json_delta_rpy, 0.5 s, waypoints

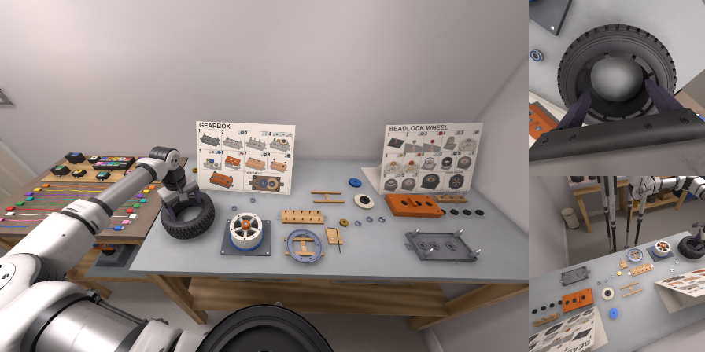R 689 286 78, 0 0 -100, -76 66 0, 93. Base. Head 0 42. Camera 254 0 627, 74 0 -67, 0 -100 0

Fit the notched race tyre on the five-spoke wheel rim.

{"arm": {"position": {"x": -19.9, "y": -60.0, "z": 80.0}, "rotation": {"roll": 0.0, "pitch": -0.1, "yaw": -0.5}, "grip": 1.00}, "base": {"forward": 0.0, "left": 0.6, "turn_left": 0.0}, "head": {"pan": -0.4, "tilt": 0.1}}
